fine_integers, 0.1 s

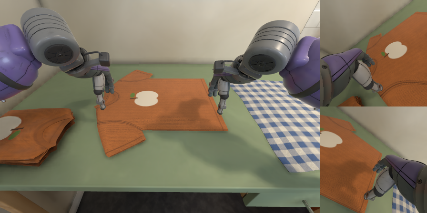R 589 -181 859, 0 1 -100, 100 -1 0, 75, tips 15 3 125, 21 91 126, 4 93 125, -12 92 122. L 586 167 875, 0 0 -100, -100 1 0, 68, tips 15 -8 125, 21 -90 126, 4 -93 125, -12 -92 122. Base. Head 0 39. Camera 219 0 1135, 78 0 -63, 0 -100 0
58886,-18083,85854,-22295,-22075,-87,7458,1535,276,12506,2090,9140,12583,412,9327,12523,-1230,9247,12158,58626,16671,87540,22090,-22299,-14,6834,1544,-782,12528,2085,-8982,12587,416,-9252,12520,-1227,-9244,12152,0,0,0,-22,6801

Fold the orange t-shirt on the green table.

58940,-18035,84459,-22297,-22088,-88,7080,1534,681,12505,2091,8959,12588,409,9176,12523,-1233,9008,12160,59149,17774,85173,22111,-22299,-8,6703,1544,-657,12476,2088,-8912,12541,413,-9026,12520,-1230,-9098,12153,15,-13,-1,-24,6802
